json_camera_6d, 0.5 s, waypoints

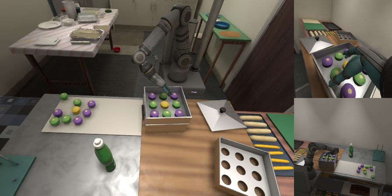R 96 -51 734, 39 42 82, 51 64 -57, 81, tips 12 -10 103, 20 89 104, 5 86 106. Base. Camera 1554, 4 -68 -73
{"arm": {"position": [0.096, -0.051, 0.734], "rotation": [0.766, -0.642, -0.034, 0.511, 0.639, -0.574], "gripper": 0.081, "thumb": [0.012, -0.010, 0.103], "index": [0.020, 0.089, 0.104], "middle": [0.005, 0.086, 0.106]}, "base": [0.000, 0.000, 0.000]}

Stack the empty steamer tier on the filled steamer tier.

{"arm": {"position": [0.110, -0.043, 0.714], "rotation": [0.766, -0.642, -0.034, 0.511, 0.639, -0.574], "gripper": 0.058, "thumb": [0.013, 0.006, 0.105], "index": [0.020, 0.074, 0.106], "middle": [0.005, 0.076, 0.105]}, "base": [0.000, 0.000, 0.000]}
